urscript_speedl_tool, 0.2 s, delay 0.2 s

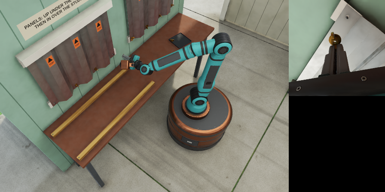R -196 1289 1283, -79 -2 61, -43 74 -52, 3. Base. Camera 2289, -2 82 57, 100 3 0

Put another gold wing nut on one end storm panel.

speedl(in_tool([0.006, -0.009, 0.127, 0.00, 0.00, 0.00]), a=5)
rq_move(255)
set_base([0.000, 0.000, 0.00])
